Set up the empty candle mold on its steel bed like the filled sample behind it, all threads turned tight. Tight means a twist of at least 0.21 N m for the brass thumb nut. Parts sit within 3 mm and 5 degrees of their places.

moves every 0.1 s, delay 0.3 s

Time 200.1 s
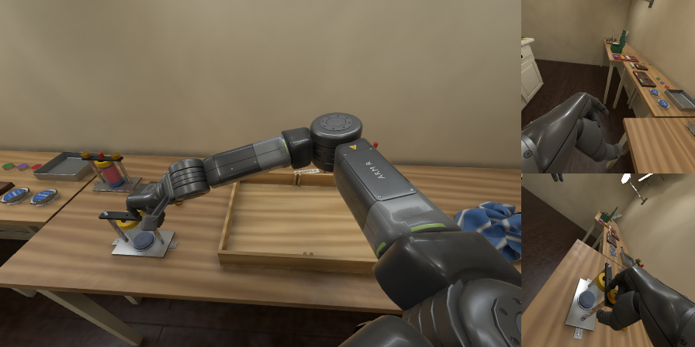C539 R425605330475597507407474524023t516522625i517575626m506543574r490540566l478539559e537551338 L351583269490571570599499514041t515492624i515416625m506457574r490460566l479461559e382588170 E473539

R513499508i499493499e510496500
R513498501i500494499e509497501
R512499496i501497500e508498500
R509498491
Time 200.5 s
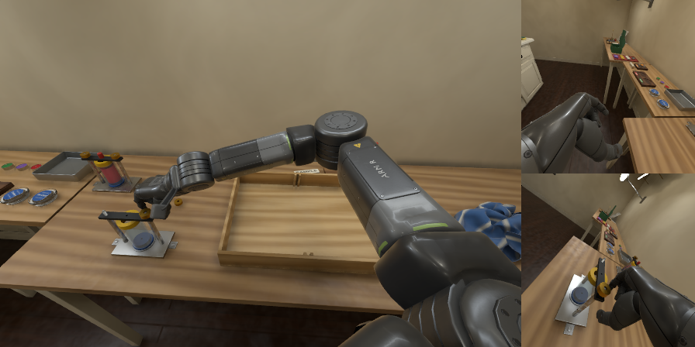C540 R428605336475597507407474525024t516522625i514577626m506543574r490540566l478539559e540550337 L351583269490571570599499514041t515492624i515416625m506457574r490460566l479461559e382588170 E473539

R506501488
R502499484
R497499480i501499500
R492500479
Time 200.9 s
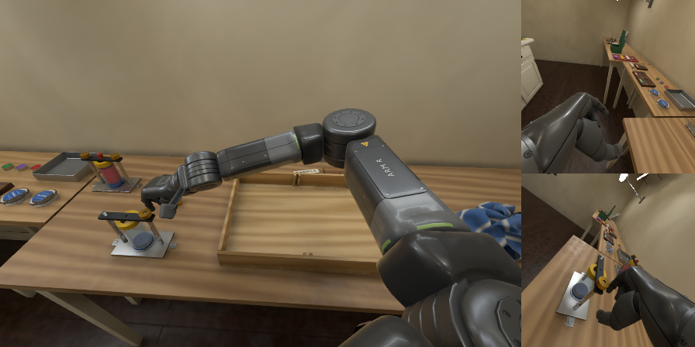C540 R431605336475597507407474525022t516521625i514573625m506543574r490540566l478539559e543549338 L351583269490571570599499514041t515492624i515416625m506457574r490460566l479461559e382588170 E473539

R488500481i501503501
R485500489i501507502
R485500497i500509502
R488500505i500509501
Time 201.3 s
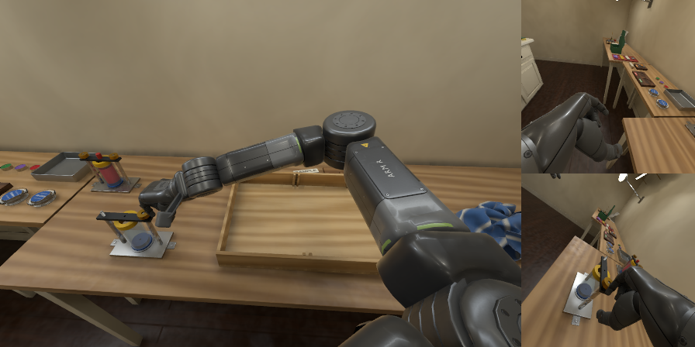C540 R431605330475596507407474526018t516522625i515566624m506543574r490540566l478539559e541550337 L350583269490571570599500514041t515492624i515416625m506457574r490460566l479461559e381588169 E473539

R492500511i499509501
R495499517i499507500
R496498519
R498498515
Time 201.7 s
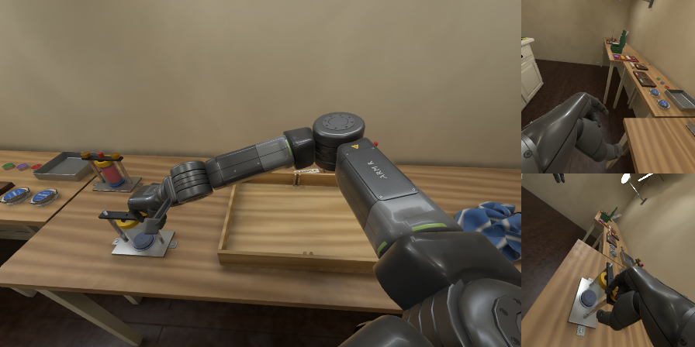C539 R427605328475597507407474525020t516522625i516570626m506543574r490540566l478539559e538551338 L351583269490571570599499514041t515492624i515416625m506457574r490460566l479461559e382588170 E473539

Ri498497500
Ri499496500
Ri500495500
hold
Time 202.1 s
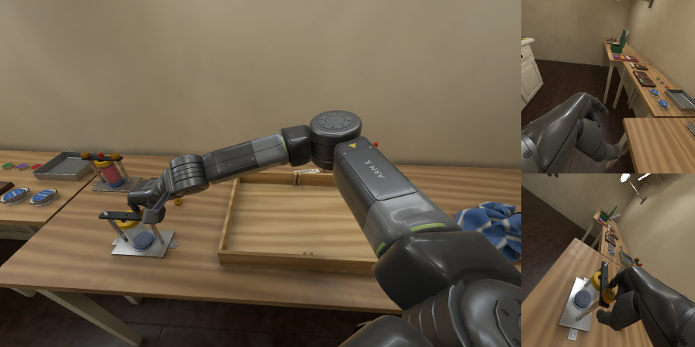C539 R425605334475597507407474525024t516522625i516578626m506543574r490540566l478539559e536550337 L351583269490571570599499514041t515492624i515416625m506457574r490460566l479461559e382588170 E473539

Ri500496499
R503499501i500496499
R507499505i500495499
R512499509i501495499
